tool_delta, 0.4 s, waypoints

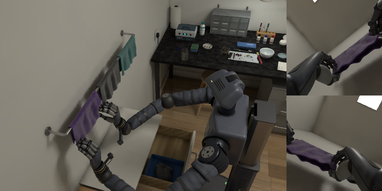R -276 929 905, -84 -55 -3, 54 -82 -18, 27, tips 15 26 124, 21 67 125, 4 68 125, -13 68 122, -27 70 110. L -341 937 717, -77 -57 29, -56 82 13, 26, tips 15 -26 124, 21 -68 126, 4 -68 125, -12 -68 122, -28 -70 109. Base. Camera 1458, -4 68 74, 100 6 0

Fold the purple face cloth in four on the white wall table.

R499498499500500500508t500496500i500504500m500504500r500504500l500504500 L500500501500500500501t500501500i500500500m501500500r500500500l500500500 B500500500
